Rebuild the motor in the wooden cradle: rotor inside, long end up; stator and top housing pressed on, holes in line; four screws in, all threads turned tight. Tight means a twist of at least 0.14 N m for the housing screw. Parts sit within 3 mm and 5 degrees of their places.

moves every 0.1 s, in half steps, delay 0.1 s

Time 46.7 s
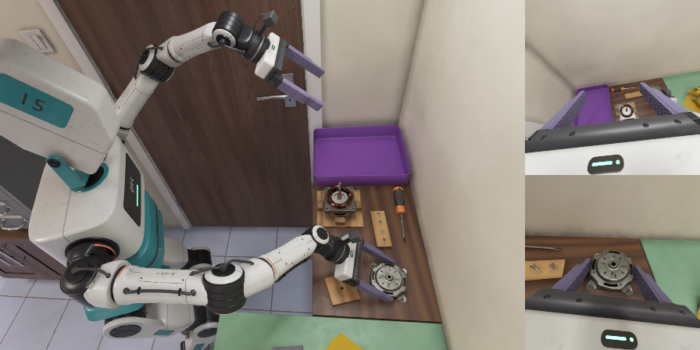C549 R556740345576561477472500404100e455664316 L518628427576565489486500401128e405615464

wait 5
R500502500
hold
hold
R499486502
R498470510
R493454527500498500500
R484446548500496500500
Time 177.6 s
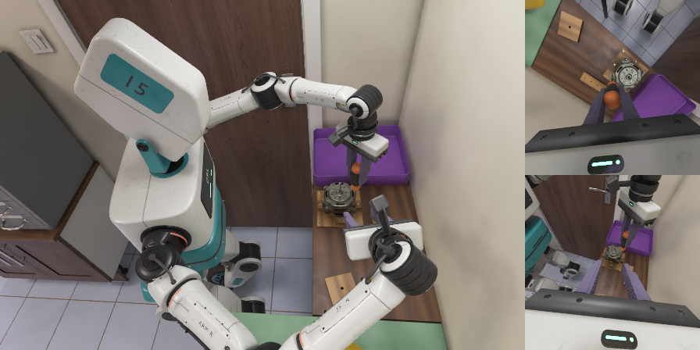C549 R531664354493564577600500509050e476660276 L539689400500600500440500580029e483639447

L500506500500532500500
L501506498502532501500
L501506498502532501500
L500506500500532500500
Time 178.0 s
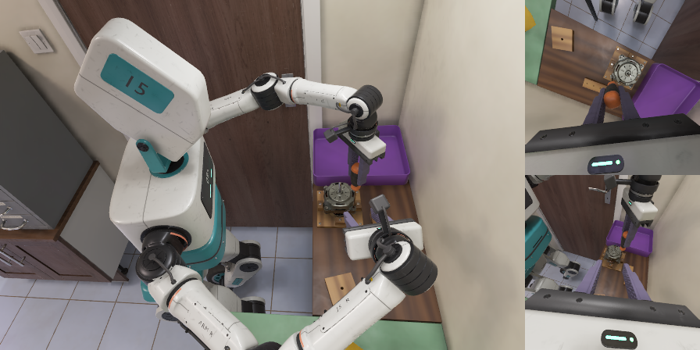C549 R531664354493564577600500509050e476660276 L539689400500600501459500591029e483639447

L502506501499532502500
L502506501499526502500
L500506500500518500500
L500506500500514500500
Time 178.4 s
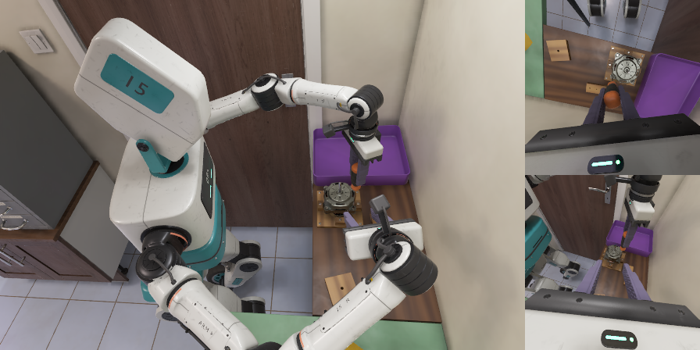C549 R531664354493564577600500509050e476660276 L539689400500600500475500597029e483639447

L500506500500514500500
L501506498502512501500
L500500500500500500500
hold
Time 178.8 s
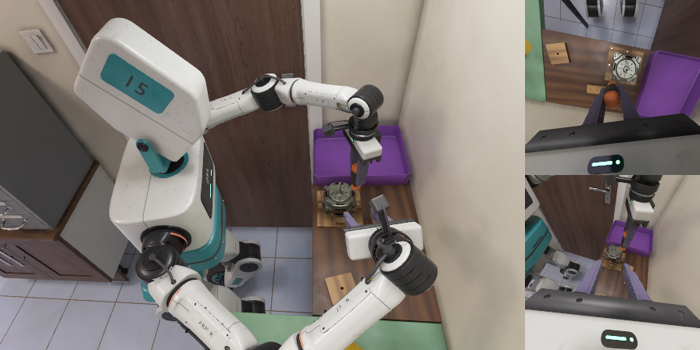C549 R531664354493564577600500509050e476660276 L539689400500600500477500597029e483639447

hold
hold
hold
L500504500500514500500
L500506500500528500500
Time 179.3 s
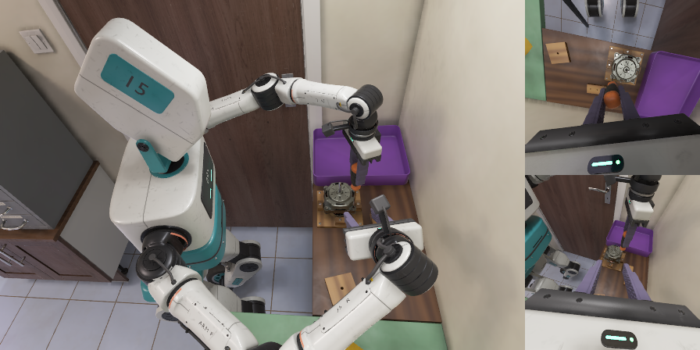C549 R531664354493564577600500509050e476660276 L539689400500600500478500598029e483639447

L500500500500500500500
hold
hold
hold
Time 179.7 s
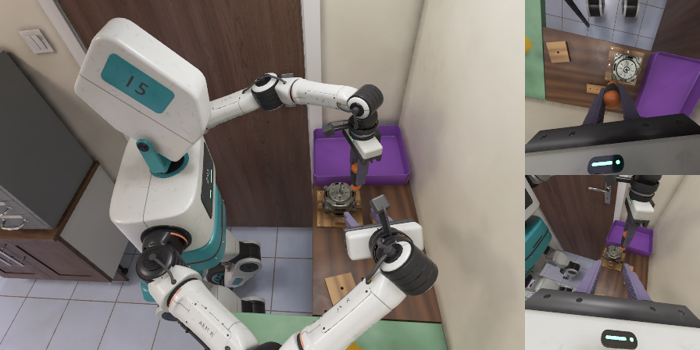C549 R531664354493564577600500509050e476660276 L539689400500600500477500597030e483639447

hold
L500492500
L503482499502496501500
L518480514502484501500
